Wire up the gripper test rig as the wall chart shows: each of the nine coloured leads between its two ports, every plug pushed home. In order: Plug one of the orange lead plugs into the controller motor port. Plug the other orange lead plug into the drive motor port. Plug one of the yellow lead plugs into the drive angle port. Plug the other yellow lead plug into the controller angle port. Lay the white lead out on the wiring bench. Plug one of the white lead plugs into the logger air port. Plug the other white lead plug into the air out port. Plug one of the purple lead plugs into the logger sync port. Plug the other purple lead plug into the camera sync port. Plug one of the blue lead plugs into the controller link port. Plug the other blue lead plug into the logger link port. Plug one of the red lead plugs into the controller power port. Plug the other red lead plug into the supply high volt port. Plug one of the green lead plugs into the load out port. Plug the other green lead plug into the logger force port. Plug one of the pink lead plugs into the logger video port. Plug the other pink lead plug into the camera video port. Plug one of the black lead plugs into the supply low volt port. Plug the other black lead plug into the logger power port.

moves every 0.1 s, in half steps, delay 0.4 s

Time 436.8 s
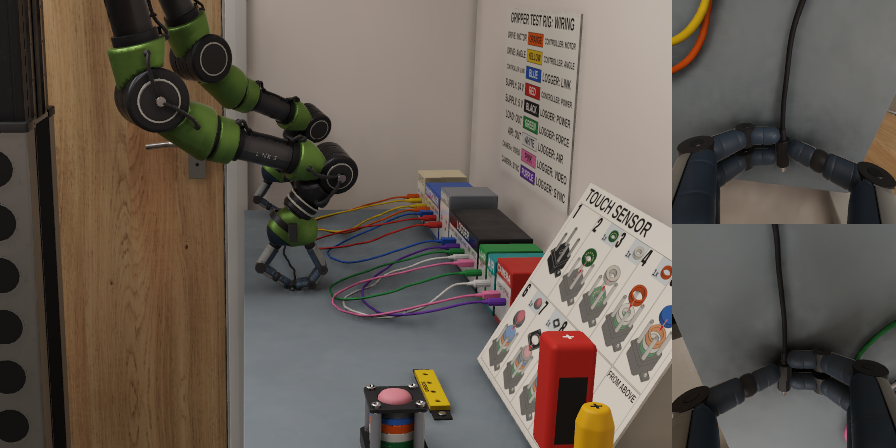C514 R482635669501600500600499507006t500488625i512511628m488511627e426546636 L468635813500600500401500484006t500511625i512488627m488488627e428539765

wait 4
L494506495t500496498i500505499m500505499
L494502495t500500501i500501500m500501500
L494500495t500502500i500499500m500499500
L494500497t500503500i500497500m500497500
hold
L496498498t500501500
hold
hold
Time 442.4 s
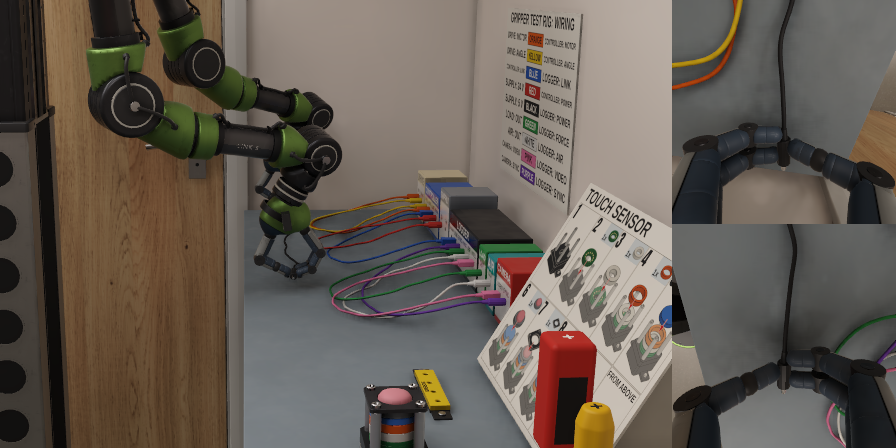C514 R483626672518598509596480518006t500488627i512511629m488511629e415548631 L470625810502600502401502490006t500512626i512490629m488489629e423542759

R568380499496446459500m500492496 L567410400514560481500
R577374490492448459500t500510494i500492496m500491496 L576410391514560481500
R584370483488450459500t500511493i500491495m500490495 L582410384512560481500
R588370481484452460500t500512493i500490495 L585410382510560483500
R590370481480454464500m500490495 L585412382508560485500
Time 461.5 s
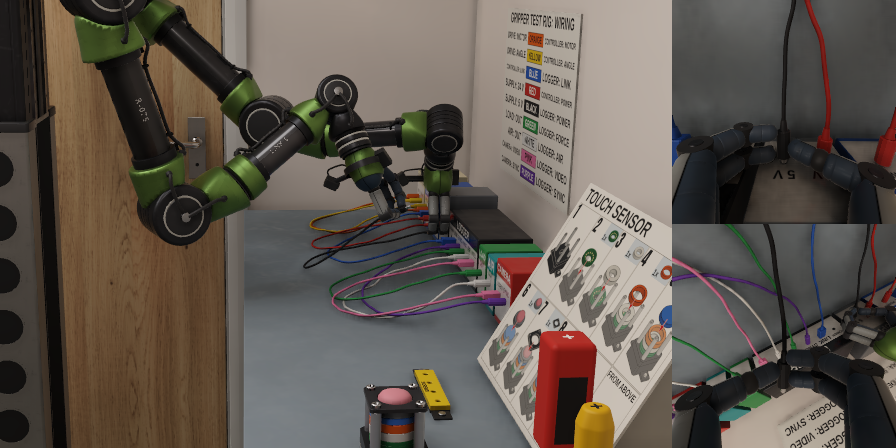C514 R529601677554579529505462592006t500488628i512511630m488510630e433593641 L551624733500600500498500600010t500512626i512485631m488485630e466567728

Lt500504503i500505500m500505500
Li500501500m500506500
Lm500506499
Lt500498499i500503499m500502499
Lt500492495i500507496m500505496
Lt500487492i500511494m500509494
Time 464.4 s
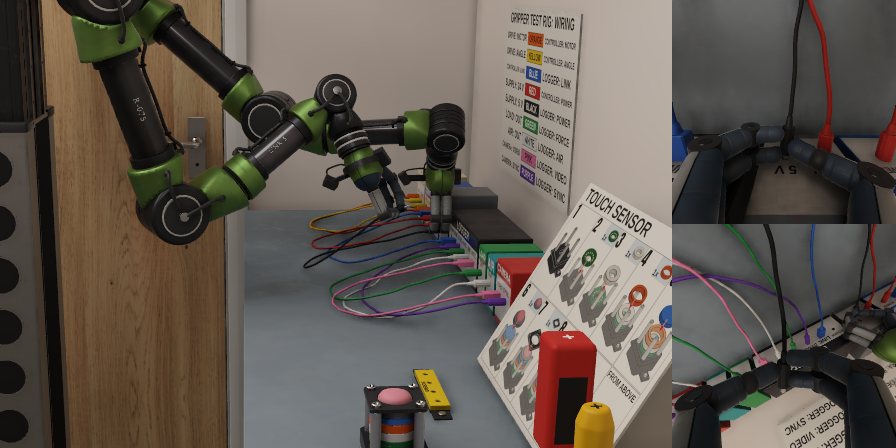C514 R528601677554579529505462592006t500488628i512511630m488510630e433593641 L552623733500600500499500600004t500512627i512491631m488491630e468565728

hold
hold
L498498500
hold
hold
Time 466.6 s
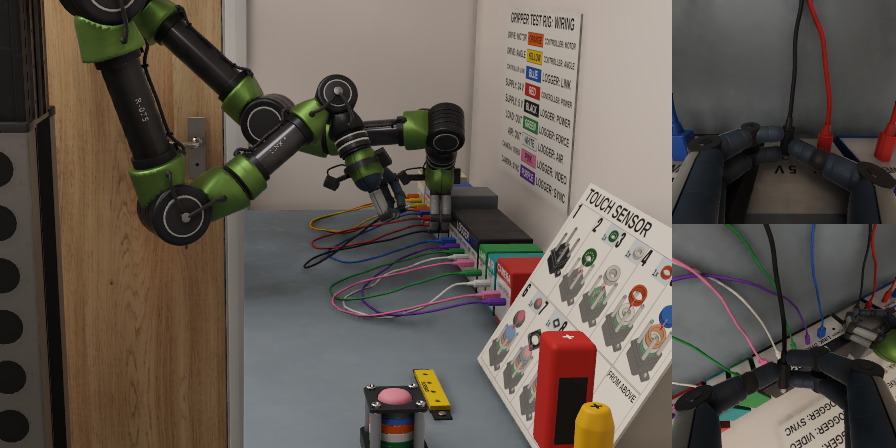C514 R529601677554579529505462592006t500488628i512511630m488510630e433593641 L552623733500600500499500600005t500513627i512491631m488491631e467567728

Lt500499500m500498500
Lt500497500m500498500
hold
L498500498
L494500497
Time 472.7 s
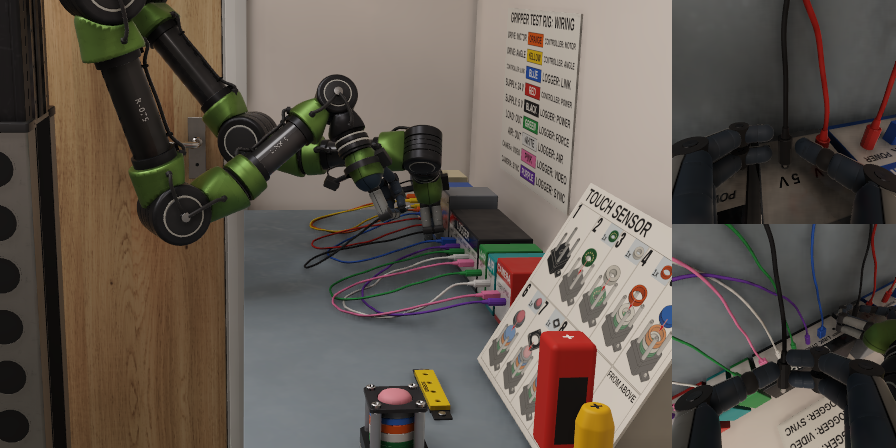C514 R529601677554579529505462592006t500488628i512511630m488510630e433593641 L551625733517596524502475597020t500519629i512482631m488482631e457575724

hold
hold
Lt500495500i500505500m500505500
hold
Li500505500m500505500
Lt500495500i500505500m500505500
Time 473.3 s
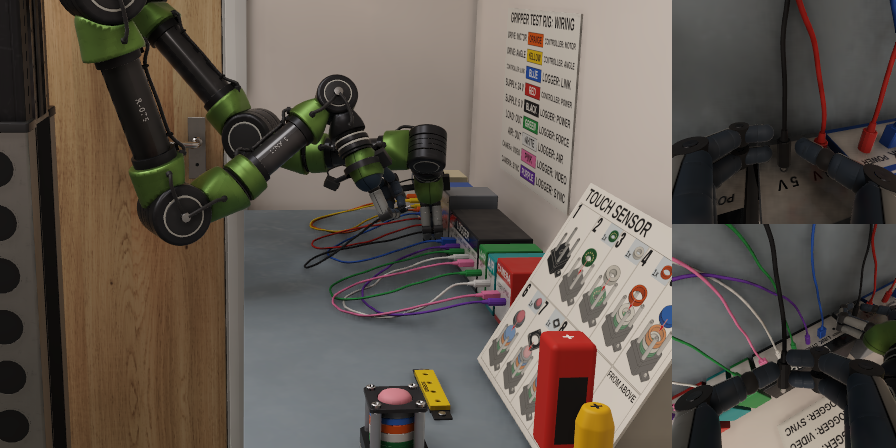C514 R529601677554579529505462592006t500488628i512511630m488510630e433593641 L550625734512596525502475597020t500519629i512482631m488482631e459573724

Lt500495500i500505500m500505500
Lt500501500i500505500m500501500
Lt500498498i500502498m500502498
Lt500492494i500505496m500506496
Lt500486491i500507494m500509494
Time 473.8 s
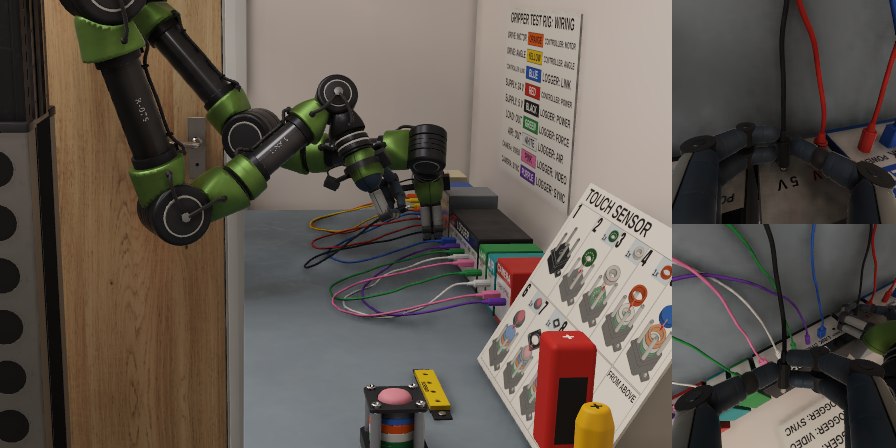C514 R529601677554579529505462592006t500488628i512511630m488510630e433593641 L550625734512596525502475597009t500514630i512488631m488487631e459573724

Li500509495m500510495
hold
hold
hold
hold
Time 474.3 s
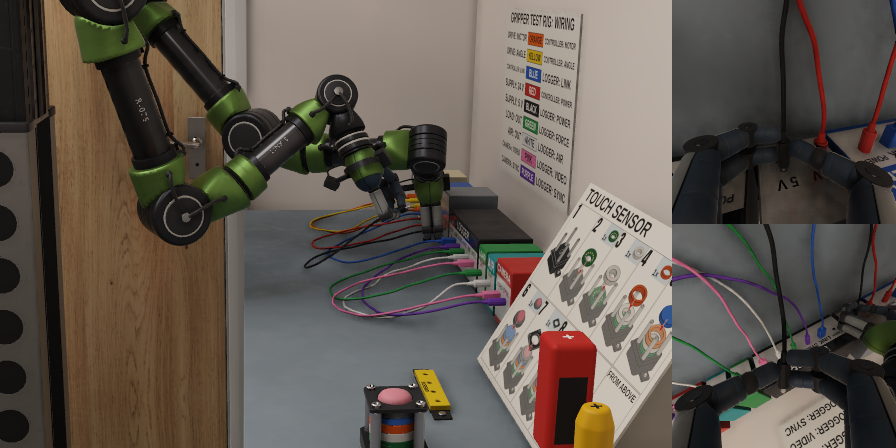C514 R529601677554579529505462592006t500488628i512511630m488510630e433593641 L550625734512596525502475597006t500512628i512489629m488488630e459573724

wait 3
L498498500500498504500
L498496498499496508500
L498496498499494512500
L498496498499494512500
L498494500499494512500
L500494500
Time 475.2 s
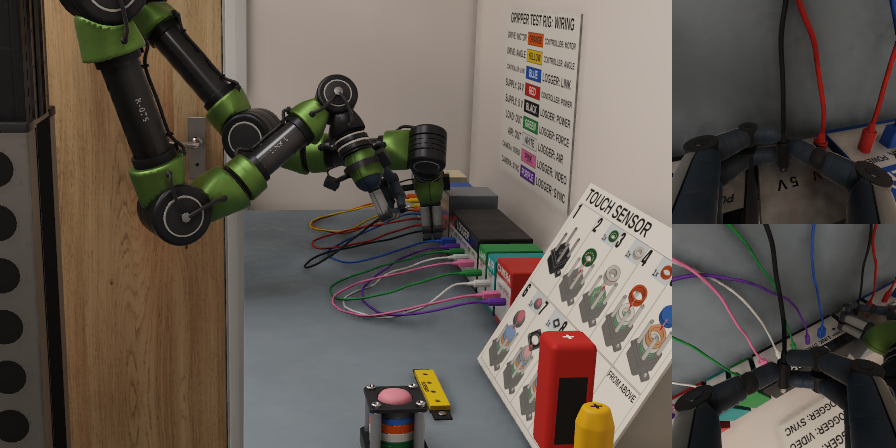C514 R529601677554579529505462592006t500488628i512511630m488510630e433593641 L550625734511596525502475597006t500512628i512490630m488489630e459573724

L502496500
L504498500
L506498501
L508498501
L512496501
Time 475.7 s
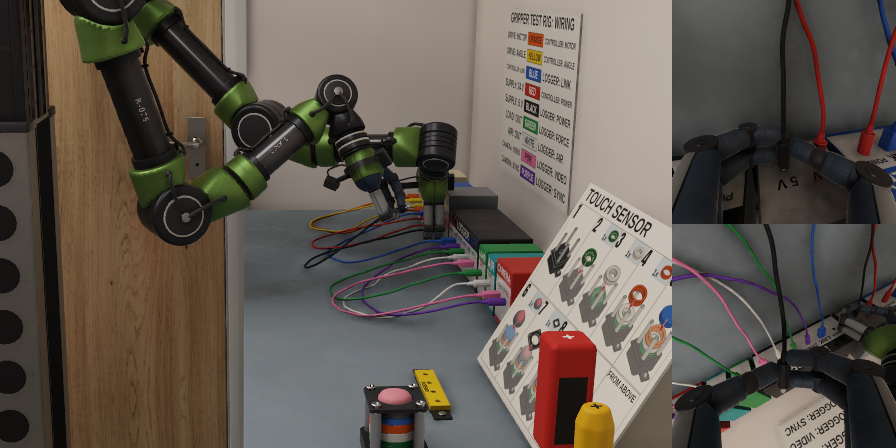C514 R529601677554579529505462592006t500488628i512511630m488510630e433593641 L550624733503597524500476597006t500512628i512490630m488489630e464569723

L514496501
L514496501
L516496502
L516496502
hold
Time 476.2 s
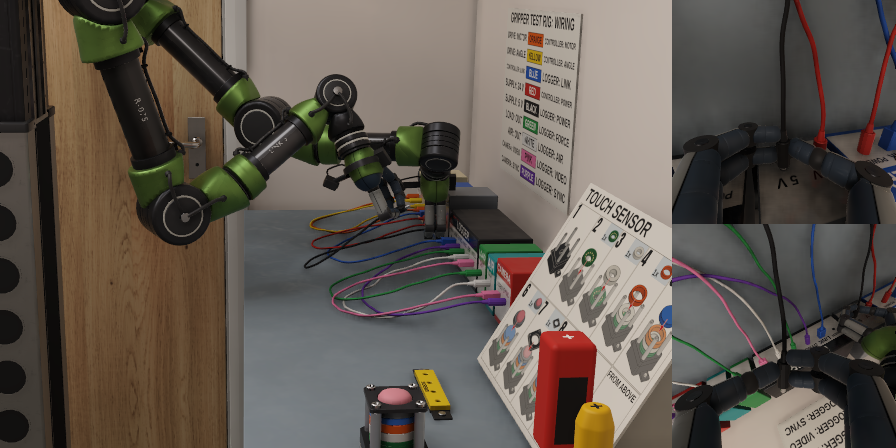C514 R528601677554579529505462592006t500488628i512511630m488510630e433593641 L550624734502597524500476597006t500512628i512489630m488489630e465567723

hold
hold
L502496500
L496498500
L494498499
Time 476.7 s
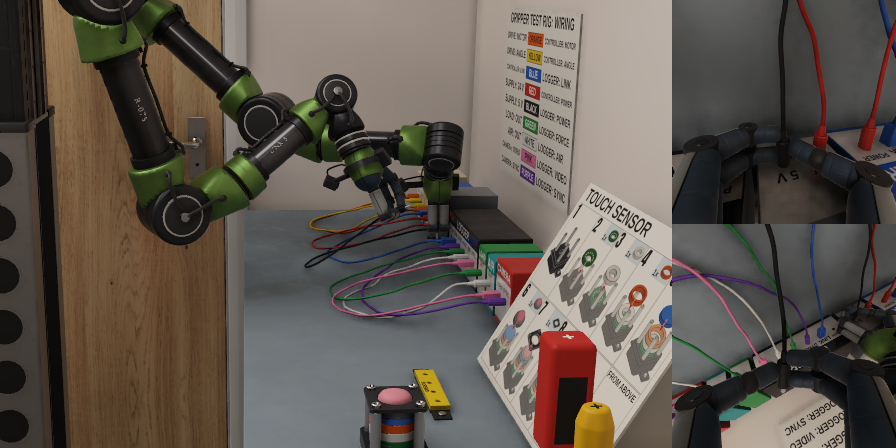C514 R528601677554579529505462592006t500488628i512511630m488510630e433593641 L551624734502597524500476597006t500512628i512489630m488488630e467566723

L492498499
hold
hold
hold
hold
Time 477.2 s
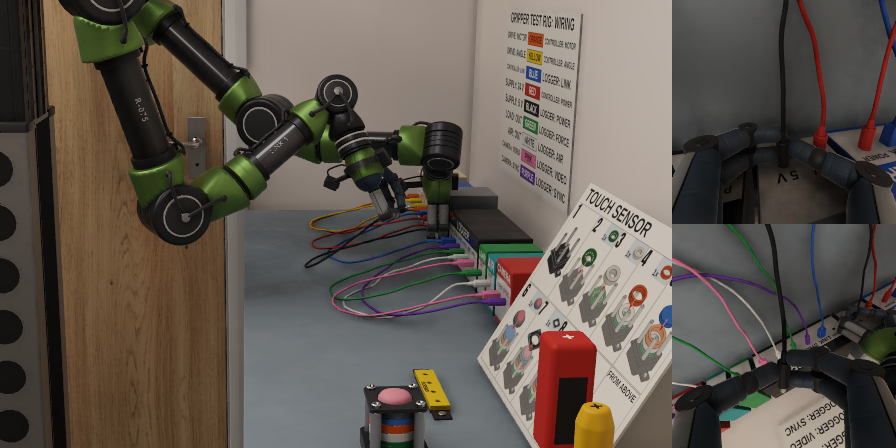C514 R529601677554579529505462592006t500488628i512511630m488510630e433593641 L551624734503597524500476597006t500512628i512489630m488488630e466567723

L494494499t500490494i500508496m500509495
L490486499t500496497i500502498m500503497
R501500494496498502500 L476472498498500498500t500503501i500496500m500497500
R505502486492494503500 L458458498497500494500t500506502i500494501m500495500
R513504475485490509500 L435448503493496485500t500506502i500494501m500496500
R522508466478484514500 L420446514490492477500i500496501
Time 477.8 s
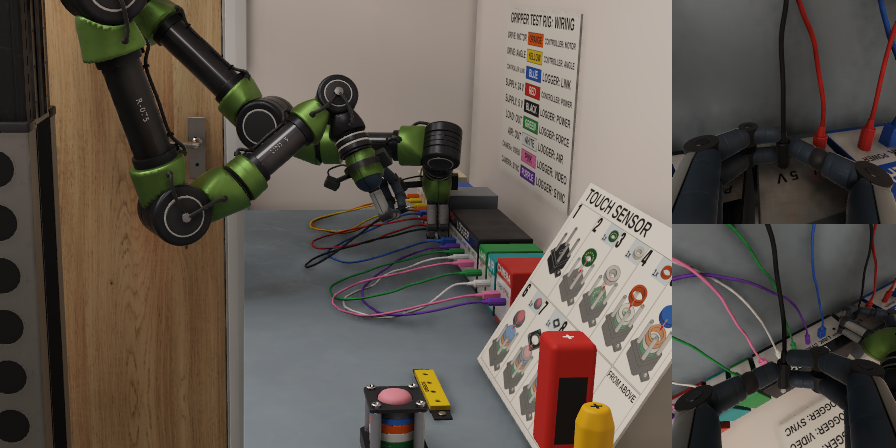C514 R529601677554579529505462592006t500488628i512511630m488510630e433593641 L551624734502597524500476597006t500512628i512489630m488488630e465567723

R533512455472480521500 L412450535483482470500
R542514448465476527500 L410456557476474463500
R540512448465476529500t500510494i500492496m500491496 L411464581470466461500
R535510453469480529500t500511493i500490495m500490495 L416468596466460458500
R524508464476484522500t500513492i500489494m500489494 L423470601468460460500
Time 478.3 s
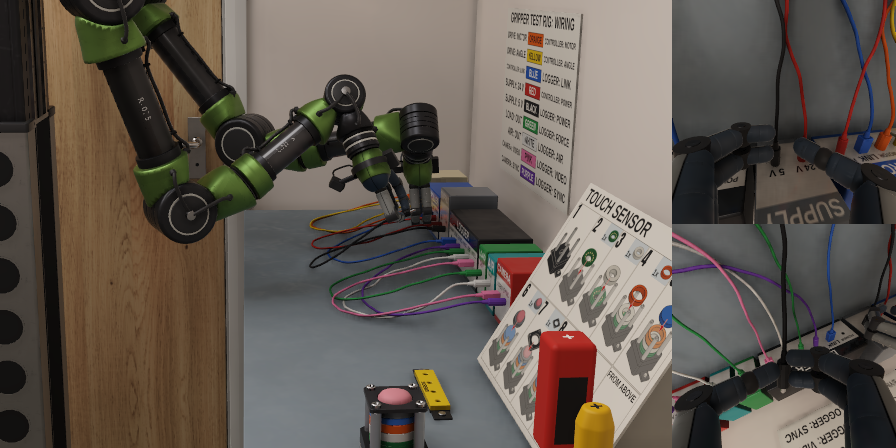C514 R531603673548584526501470595006t500488628i512511630m488510630e435592642 L541616734510597520496480598018t500518630i512483631m488483631e455576725

R517504476482490516500t500510495i500492496m500492496 L430472593472462463500
Rt500509495 L444478573477470471500
R503500492 L458484552484480480500
L477490530491488489500
L488494515
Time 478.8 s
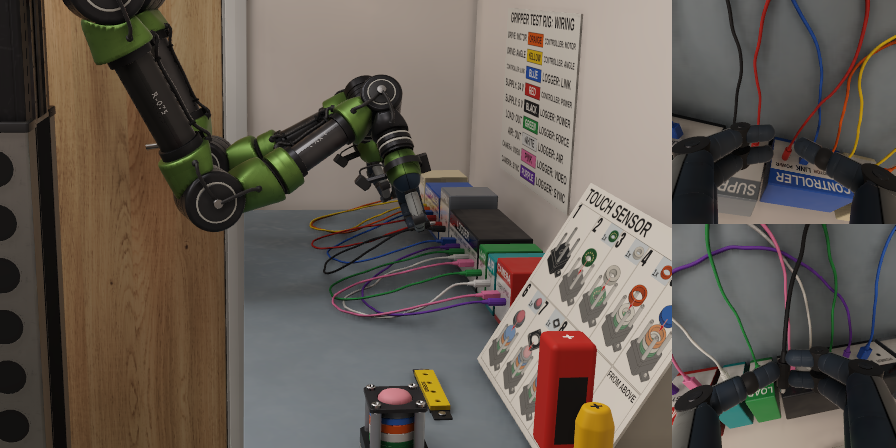C514 R538606664529595513491490599005t500488628i512510630m488510630e447587644 L526609750534594505470505595019t500518630i512483631m488483631e435589735

hold
R498498500500498500500
R498498500
hold
hold
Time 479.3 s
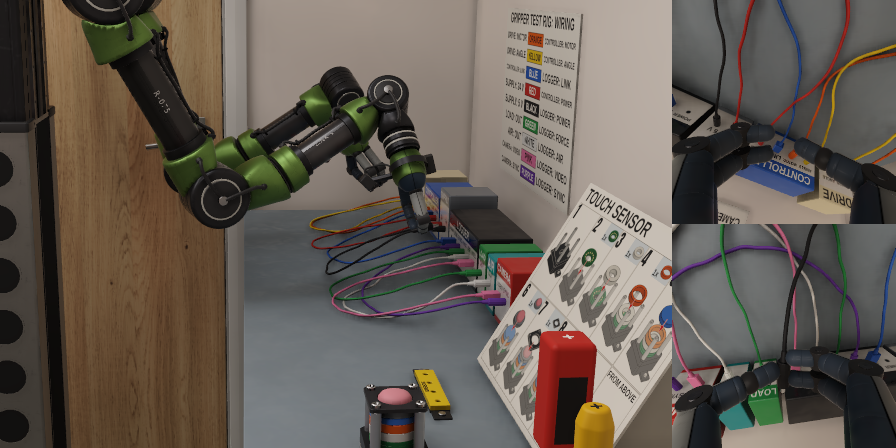C514 R539606663526596510489493599006t500488628i512510630m488510630e449586645 L520606759544590501461518590019t500518630i512483631m488483631e426593739

B500501500
B500507500
B501519499
B501533499
B501545499
B501553499
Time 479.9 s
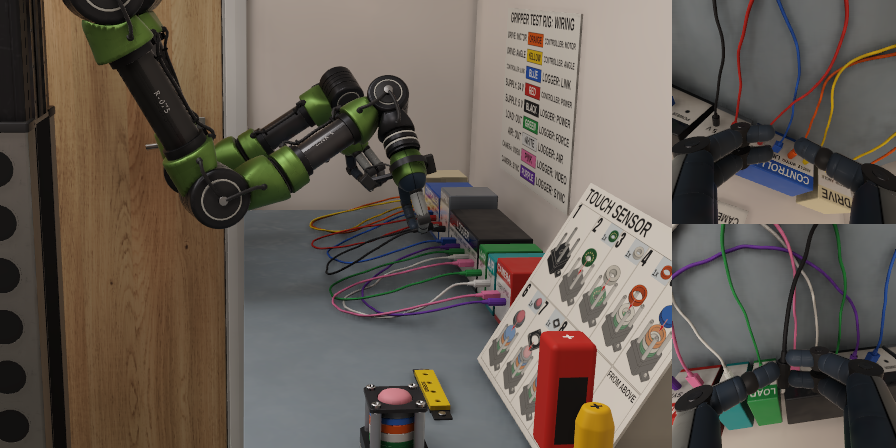C514 R539606663525596510489493599006t500488628i512510630m488510630e449586645 L520606759544590502460518590019t500518630i512483631m488483631e426593740

B502559499
B502561499
B502560499
B502554499
B501546499
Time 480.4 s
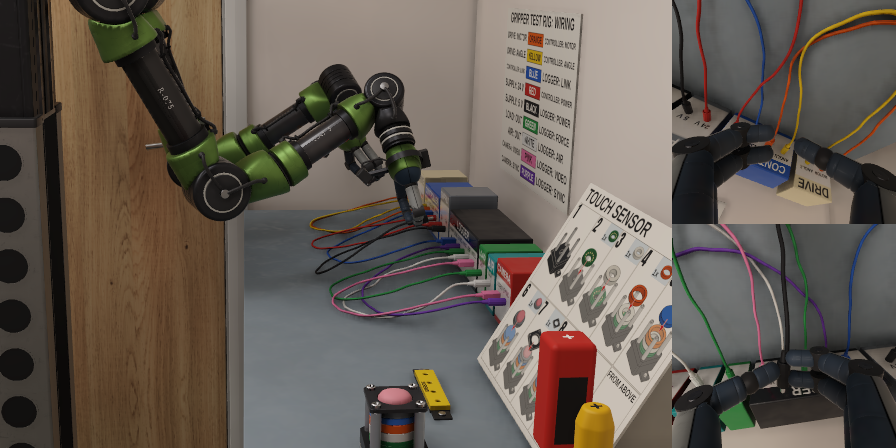C514 R537606681525596510489492599006t500488628i512510630m488510630e448586663 L519606777544590501461518590019t500518630i512483631m488483631e424593758

B501536499
B501524499
hold
hold
hold
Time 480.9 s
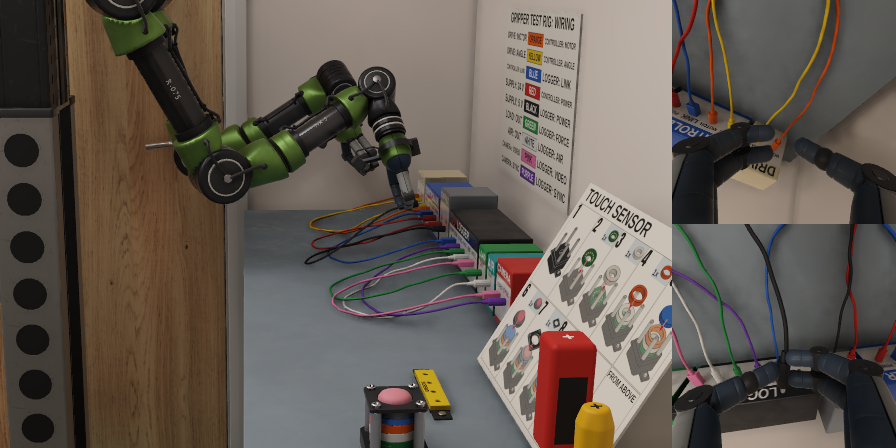C514 R535606711526596510489493599006t500488628i512510630m488510630e446586693 L517607807544590501461518590019t500518630i512483631m488483631e423593787

hold
hold
hold
hold
hold
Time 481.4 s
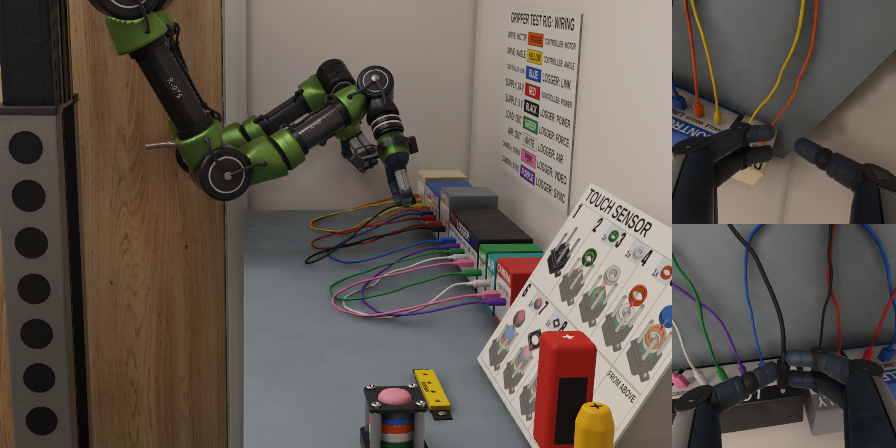C514 R535606715526596510489492599006t500488628i512510630m488510630e445586698 L517606811544590501461518590019t500518630i512483631m488483631e423593793

hold
R500504498498498502500
R506512499493498505500
R514528501489494513500
R522542502482492518500
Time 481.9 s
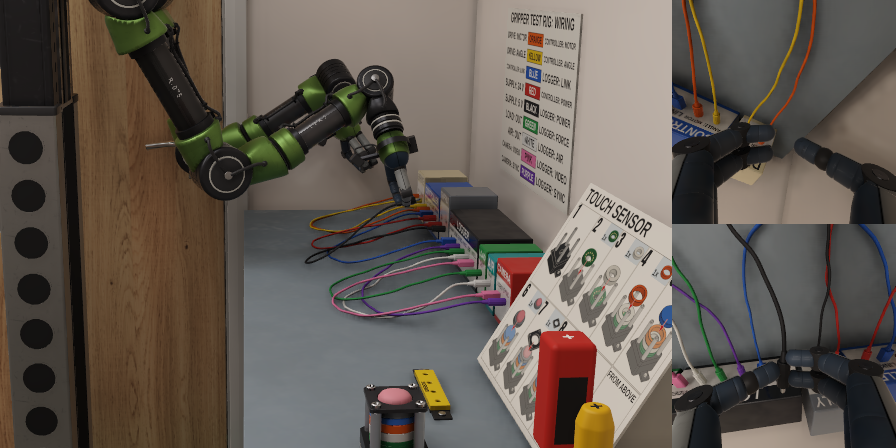C514 R535606716526596510489493599006t500488628i512510630m488510630e445586699 L517606812544590501461518590019t500518630i512483631m488483631e423593793

R530556503477490526500
R536564503475488528500
R540562502475488528500t500510494
R538554504480490522500t500511493i500491495m500491495
R534538503487494515500t500512492i500490494m500489494
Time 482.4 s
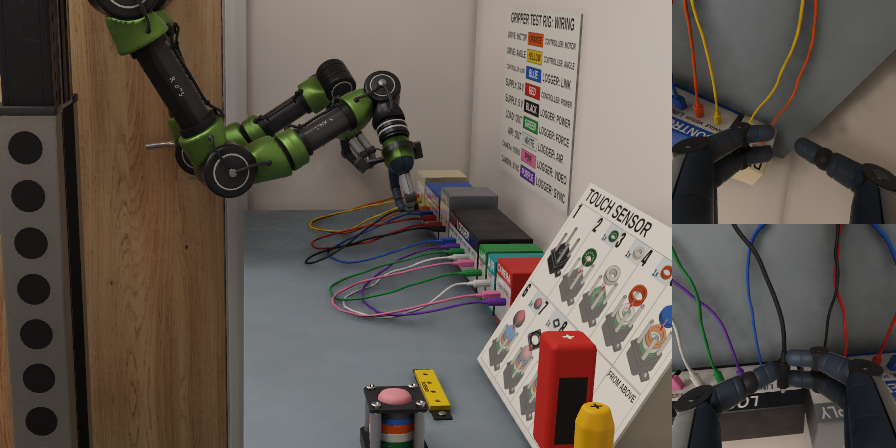C514 R537611716518598504487498599006t500488628i512510630m488510630e450583701 L517606812544590501461518590019t500518630i512483631m488483631e423593793

R528524503493496509500t500513492i500489494
R522512502
R514506499t500511493i500490495m500490495
Rt500509495i500492496m500492496
R502500498
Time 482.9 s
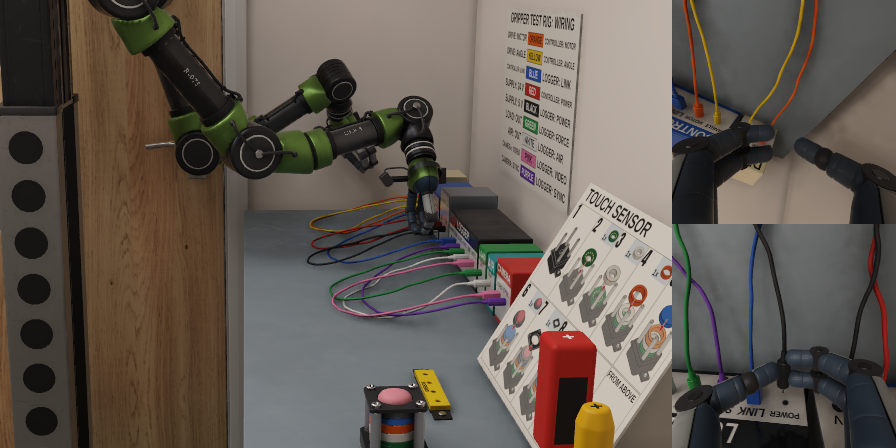C514 R545622716502600491479510597005t500488628i512510630m488510630e461575706 L517606812544590501461518590019t500518630i512483631m488483631e423593793

hold
hold
R500498500
R502498500498500500500
R504498500
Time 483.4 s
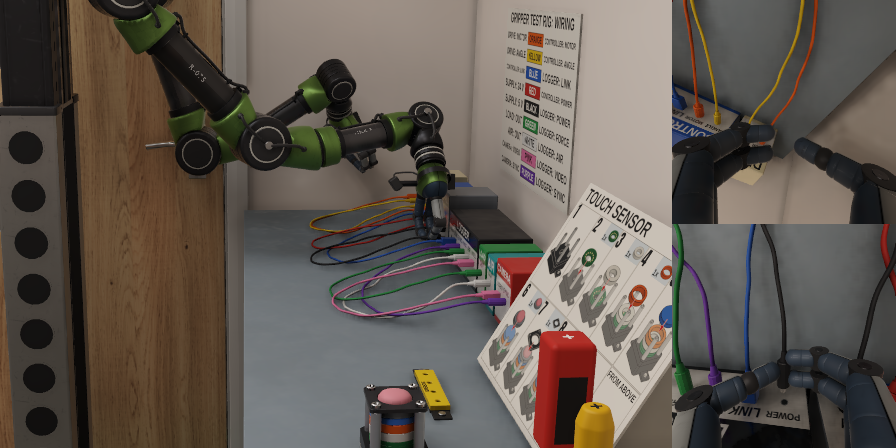C514 R547623716500600490479510597005t500488628i512510631m488510630e463573706 L517606812544590501461518590019t500518630i512483631m488483631e423593793

R506498501
R508498503500498502500
R510498503
R510498503
R510498501
hold
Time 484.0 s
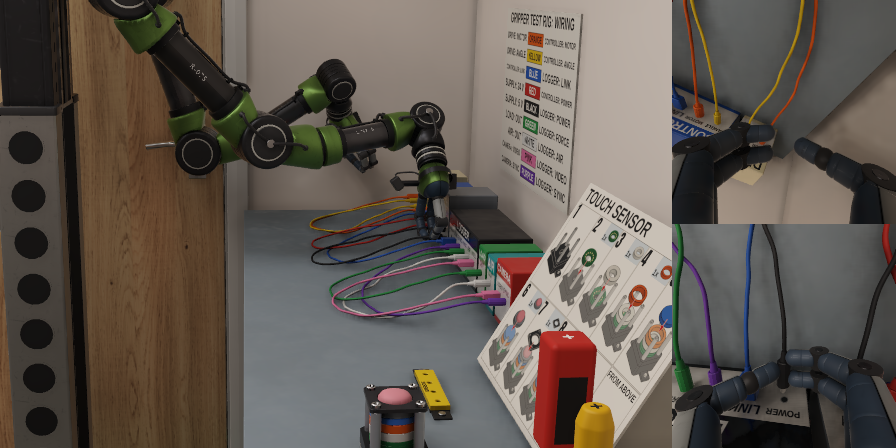C514 R548623717501599489479511597005t500488628i512510631m488510630e464572707 L517606812544590501461518590019t500518630i512483631m488483631e423593793

R504498498
R504498500
R504498500
R504498500
R506498501t500510494i500491495m500491495
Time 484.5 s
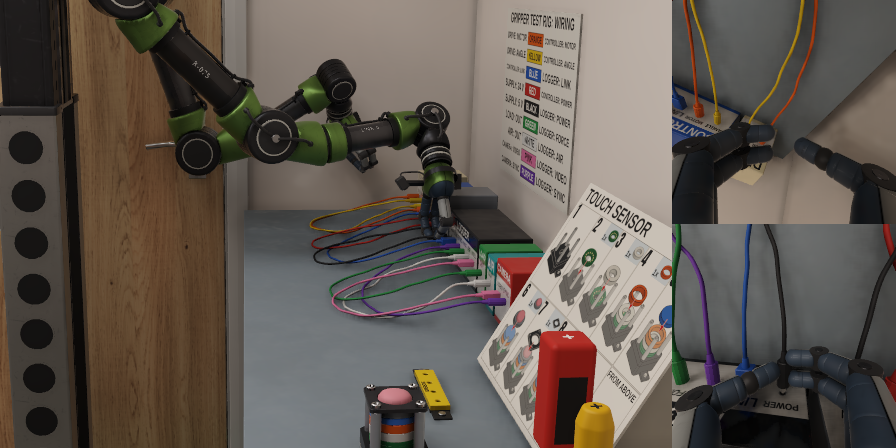C514 R551623717500599489478510597005t500488628i512510631m488510630e466570707 L517606812544590501461518590019t500518630i512483631m488483631e423593793

R506498499t500512493i500490494m500490495
R506498499t500513492i500489494m500489494
R498498500
hold
Ri500489493
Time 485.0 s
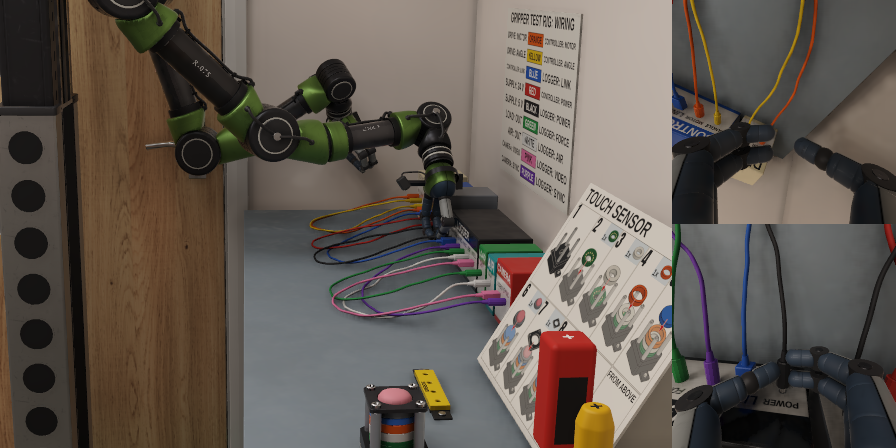C514 R551623717500599489478510597005t500488628i512510631m488510630e467569708 L517606812544590501461518590019t500518630i512483631m488483631e423593793

hold
hold
hold
Rt500510494i500492495m500491495
Rt500509495m500492496
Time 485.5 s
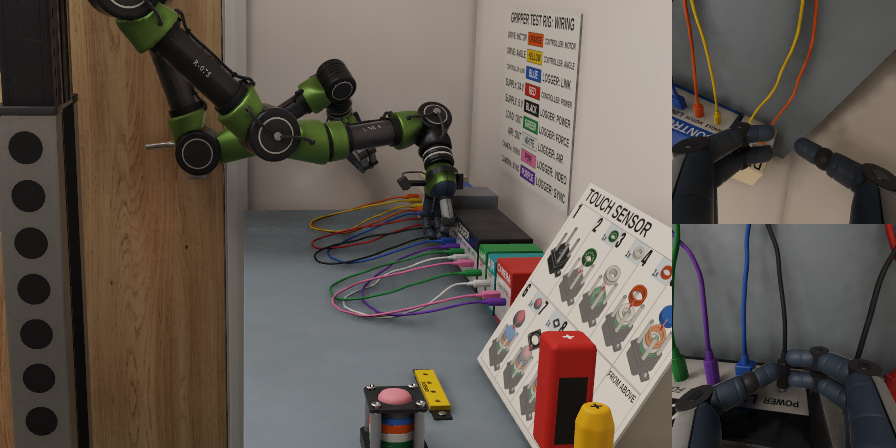C514 R551623717500599489478510597005t500488628i512510631m488510630e467569708 L517606812544590501461518590019t500518630i512483631m488483631e423593793

R500496498
R502496498
R504496498
R508496501t500511494i500491495m500491495
R510498501t500512492i500490494m500490494
R512498499t500513491i500489493m500489493
R514496499
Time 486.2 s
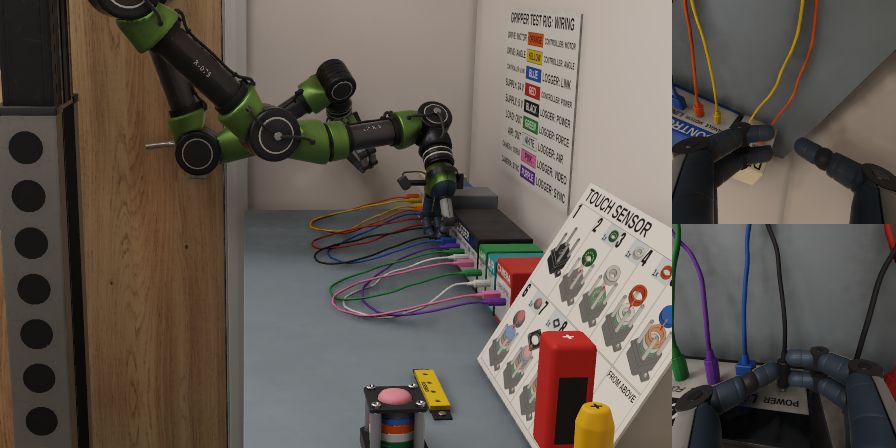C514 R551623717500599489478510597005t500488628i512510631m488510630e467569708 L517606812544590501461518590019t500518630i512483631m488483631e423593793

R514496499m500489494
R516496501
R516496501
R514496499
hold
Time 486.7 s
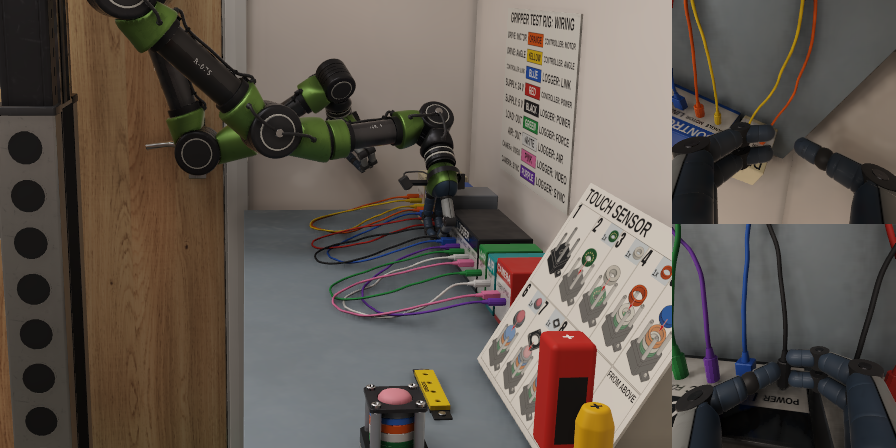C514 R552623717499599489478510597005t500488628i512511631m488510630e468568708 L517606812544590501461518590019t500518630i512483631m488483631e423593793

hold
R502496500
R496498500
R492498499
R492498499
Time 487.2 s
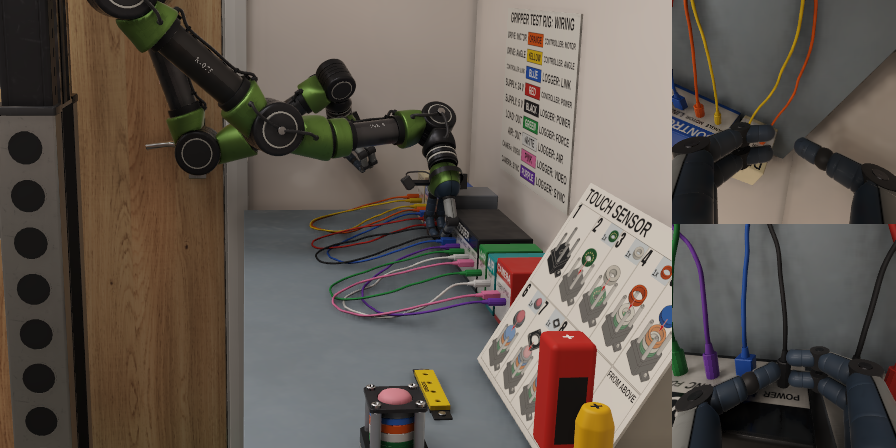C514 R553623717499599489478510597005t500488628i512511631m488510630e470567708 L517606812544590501461518590019t500518630i512483631m488483631e423593793

R492498499
Rt500511493i500490494m500490494
Rt500509495i500491496m500491496
Rt500511494i500490495m500490495
Rt500512492i500489494m500489494
